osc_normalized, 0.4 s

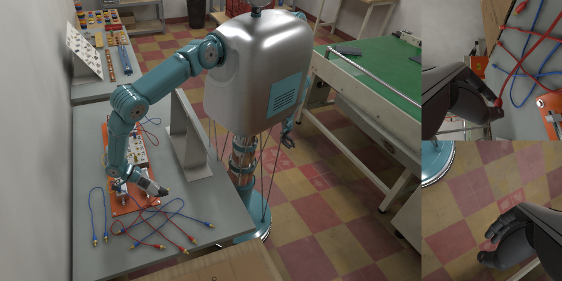R -22 -415 603, -68 -22 -70, 73 -11 -67, 25, tips 15 27 124, 21 67 125, 4 67 126. L -33 488 875, 3 -62 -78, 99 15 -8, 3, tips 14 -33 125, 16 -57 127, 6 -45 64. Base. Camera -698 800 1795, 57 -48 -67, -63 -78 2

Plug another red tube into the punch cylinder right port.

[0.000, 0.000, 0.000, 0.000, 0.000, 0.000, 0.47, 0.000, 0.000, 0.000, 0.000, 0.000, 0.000, 0.000, 0.000, 0.000, -0.005, 0.038, 0.097, 0.418, 0.054, -0.048, 1.00, 0.000, 0.000, 0.000, 0.000, 0.000, 0.000, 0.000, 0.000, 0.000, 0.000, 0.000, 0.000]
